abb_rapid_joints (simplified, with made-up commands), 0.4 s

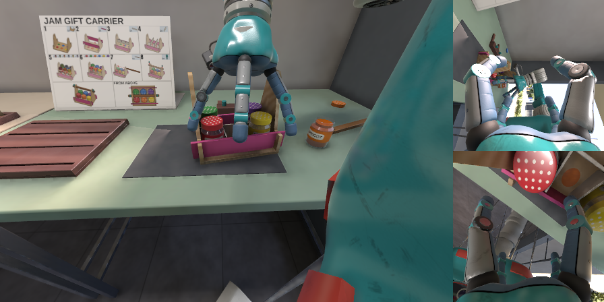R joints 47 78 -47 140 -77 77 34, 251 -231 79, -23 32 -92, -82 -58 0, 126, tips 0 -73 123, 73 0 123, 0 73 123, -73 0 123. L joints 29 24 -27 124 78 -44 -160, 389 -19 215, 18 -98 -1, 70 12 70, 91, tips 0 53 123, 52 0 123, 0 -52 123, -53 0 123. Torso joints 399. Base. Head -49 38. Camera 134 -65 187, 52 -60 -61, -75 -66 0
T_ROB_R: MoveAbsJ [46.8,78.4,-47.4,140.5,-77.3,76.5,33.5], v10, fine, tool0;
T_ROB_R: g_MoveTo 126.1;
T_ROB_R: Set_thumb [0.0,-72.8,123.5];
T_ROB_R: Set_index [73.3,0.0,122.8];
T_ROB_R: Set_middle [0.0,72.7,123.4];
T_ROB_R: Set_ring [-72.7,0.0,123.3];
T_ROB_L: MoveAbsJ [29.3,23.9,-27.1,123.6,77.7,-43.9,-160.5], v10, fine, tool0;
T_ROB_L: g_MoveTo 91.3;
T_ROB_L: Set_thumb [0.0,52.6,122.9];
T_ROB_L: Set_index [52.3,0.0,123.1];
T_ROB_L: Set_middle [0.0,-52.0,123.0];
T_ROB_L: Set_ring [-53.1,0.0,123.1];
Set_torso [399.5];
Set_base [0.0,0.0,0.0];
Set_head [-48.7,37.5];

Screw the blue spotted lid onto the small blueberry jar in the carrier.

T_ROB_R: MoveAbsJ [44.6,78.1,-48.8,140.5,-80.1,75.5,32.3], v50, fine, tool0;
T_ROB_R: Set_thumb [0.0,-72.7,123.5];
T_ROB_R: Set_index [73.3,0.0,122.7];
T_ROB_R: Set_middle [0.0,73.0,123.3];
T_ROB_R: Set_ring [-72.6,0.0,123.4];
T_ROB_L: Set_thumb [0.0,53.5,123.0];
T_ROB_L: Set_index [52.0,0.0,122.9];
T_ROB_L: Set_middle [0.0,-52.4,122.9];
T_ROB_L: Set_ring [-53.2,0.0,123.1];
